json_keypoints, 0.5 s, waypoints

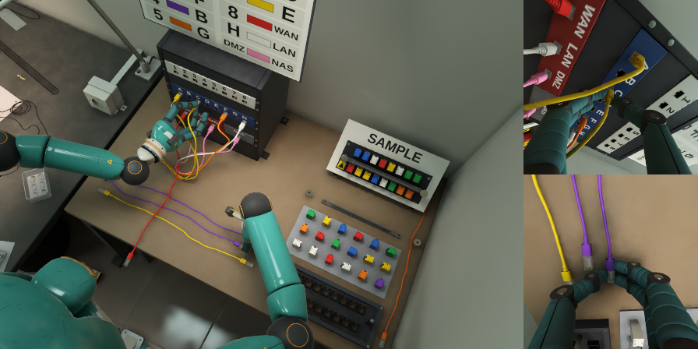R 485 -245 18, 0 0 -100, 100 1 0, 7, tips 0 -12 145, 12 12 147, -12 12 146. L 681 39 204, 99 -14 0, 7 54 84, 11, tips 0 6 144, 12 -12 143, -12 -33 147. Base. Camera 162 -394 1171, 40 17 -90, 46 -89 3
{"right": {"points": [485.2, -245.7, 137.8, 471.2, -245.6, 17.9, 498.1, -245.2, 17.7], "thumb": [0.0, -12.1, 145.1], "index": [11.5, 12.3, 146.7], "middle": [-11.5, 11.5, 146.4]}, "left": {"points": [561.8, 55.5, 203.4, 681.8, 47.3, 216.7, 679.5, 30.5, 190.4], "thumb": [0.0, 5.8, 144.2], "index": [11.5, -12.4, 142.6], "middle": [-11.5, -32.9, 146.5]}, "base": [0.0, 0.0, 0.000]}

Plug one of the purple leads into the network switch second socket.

{"right": {"points": [487.2, -245.1, 135.1, 476.3, -244.9, 15.2, 496.3, -244.6, 15.1], "thumb": [0.0, -3.2, 140.8], "index": [11.5, 4.6, 144.0], "middle": [-11.5, 5.0, 143.8]}, "left": {"points": [571.3, 59.2, 202.4, 690.9, 48.3, 211.5, 689.5, 37.6, 194.7], "thumb": [0.0, -9.1, 136.8], "index": [11.5, 10.4, 131.4], "middle": [-11.5, -32.3, 146.4]}, "base": [-0.1, 0.0, 0.000]}
